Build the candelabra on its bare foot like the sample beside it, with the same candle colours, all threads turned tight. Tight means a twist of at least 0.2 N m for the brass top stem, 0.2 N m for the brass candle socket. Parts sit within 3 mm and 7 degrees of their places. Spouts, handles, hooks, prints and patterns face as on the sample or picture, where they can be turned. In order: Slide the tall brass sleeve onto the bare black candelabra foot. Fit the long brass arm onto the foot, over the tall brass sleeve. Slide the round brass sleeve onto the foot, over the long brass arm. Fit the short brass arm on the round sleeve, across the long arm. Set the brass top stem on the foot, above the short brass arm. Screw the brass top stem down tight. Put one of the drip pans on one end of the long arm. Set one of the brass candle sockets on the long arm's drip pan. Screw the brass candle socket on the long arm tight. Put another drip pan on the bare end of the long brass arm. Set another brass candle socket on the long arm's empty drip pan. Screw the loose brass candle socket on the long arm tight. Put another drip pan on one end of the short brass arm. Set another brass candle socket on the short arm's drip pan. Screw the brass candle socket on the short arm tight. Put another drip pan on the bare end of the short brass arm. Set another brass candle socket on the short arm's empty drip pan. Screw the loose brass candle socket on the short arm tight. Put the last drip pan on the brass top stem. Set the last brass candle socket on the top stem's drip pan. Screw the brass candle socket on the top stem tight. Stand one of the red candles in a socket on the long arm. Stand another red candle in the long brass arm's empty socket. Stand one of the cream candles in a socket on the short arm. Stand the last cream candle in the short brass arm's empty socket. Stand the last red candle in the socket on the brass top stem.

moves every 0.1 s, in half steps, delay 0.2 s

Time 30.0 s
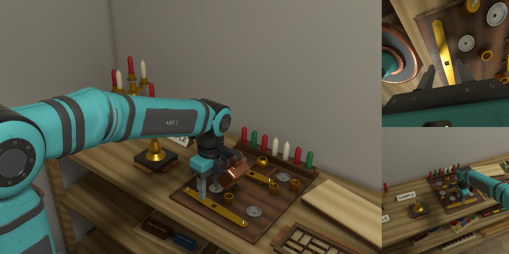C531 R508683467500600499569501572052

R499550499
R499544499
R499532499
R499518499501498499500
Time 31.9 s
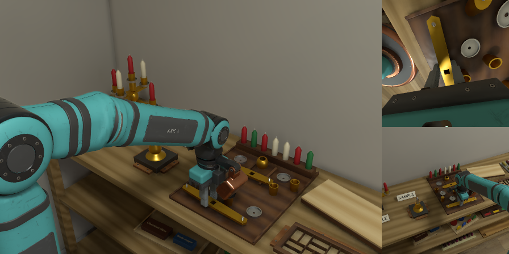C531 R506689469501600500568499573028

R427434574
R422444581501496501500
R420448582
R420448582500496500500
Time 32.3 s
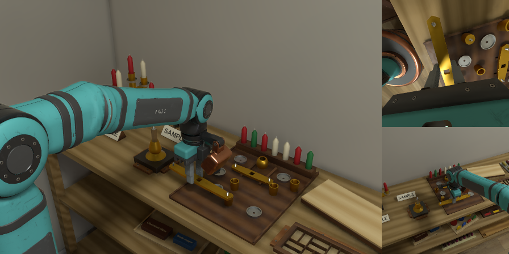C531 R496678479501600500568499573028

R420448581
R421448582500496500500
R420450582
R423448582
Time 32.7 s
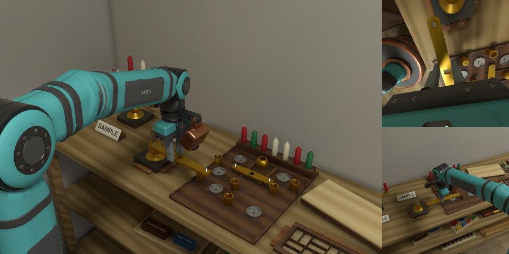C531 R482670494501600500566499575028

R422448581500498503500
R424448580498496501500
R426452577
R438460563
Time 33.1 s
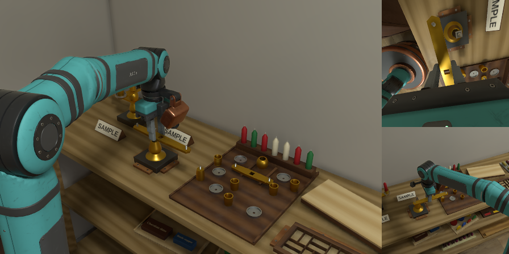C531 R469661509501600500565500576028

R455468546501498502500
R475482523
R489494509
hold
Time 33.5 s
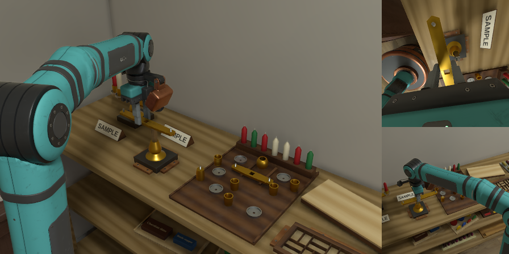C531 R458655520501600499564500577028

hold
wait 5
R502494496
hold
hold
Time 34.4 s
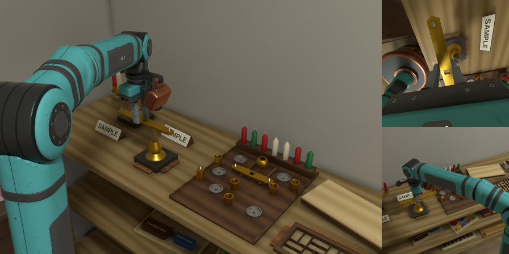C531 R457656521500600500564500577028

hold
R509500508
R518504522
R526510531
R527512532
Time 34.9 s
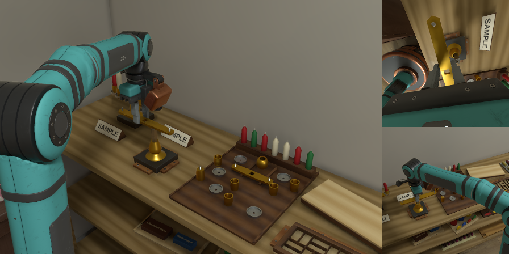C531 R458655521500600500564500577028

R521516522
R513522513
R505528503
R502528499
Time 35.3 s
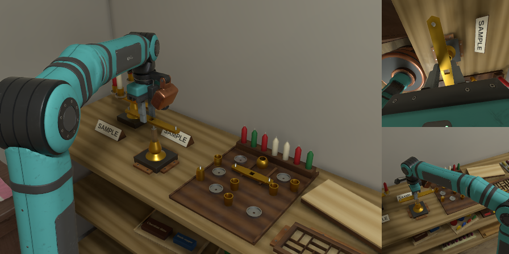C531 R463659527500600499564500577028

R500524497
R500522497
R500524497
R500528497
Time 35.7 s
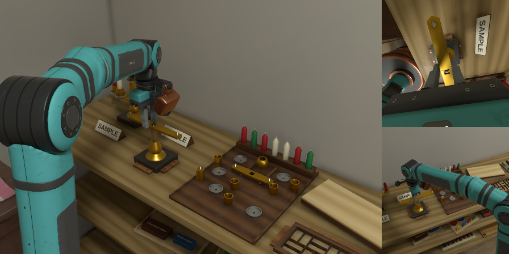C531 R463664527500600500564500577028

R500540497
R500544497
R500542497
R500528497
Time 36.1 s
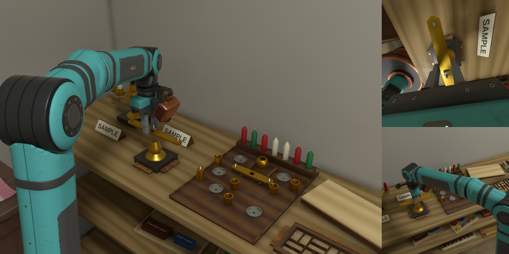C531 R463670527500600500564500577028

R500512497
hold
hold
R500500497500500500522
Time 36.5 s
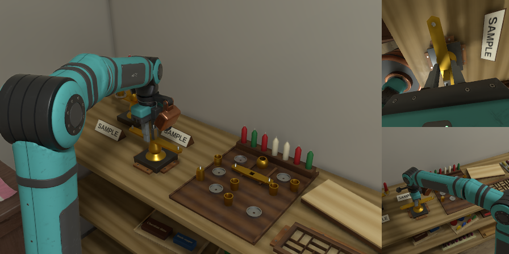C531 R463676527500600500564500577028

hold
hold
hold
hold
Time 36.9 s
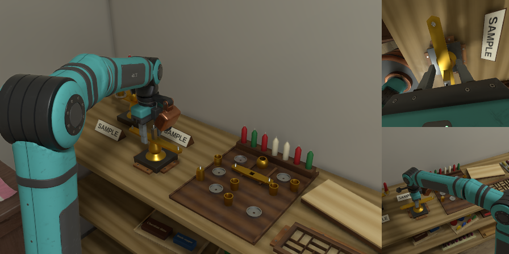C531 R463677527500600500564500577050

hold
R500482497
R500458497
R507426496502502499500
R519398495502506499500
R545398491500514500500
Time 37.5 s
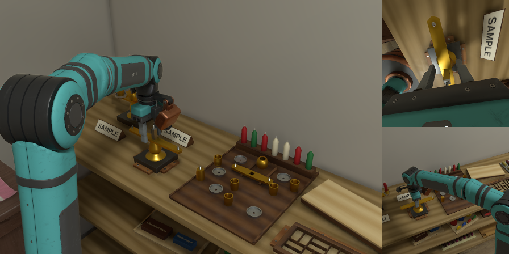C531 R463674527500600499564500577050

R578424484500526500500
R607468480500534500500
R623506475500538500500
R629528475500540500500
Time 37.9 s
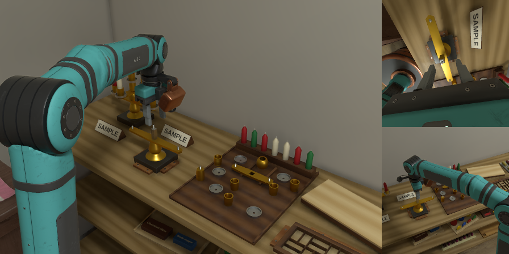C531 R472658526500600500571500570050

R630538474500540500500
R631540476500540500500
R631540476501540498500
R630540475501540498500
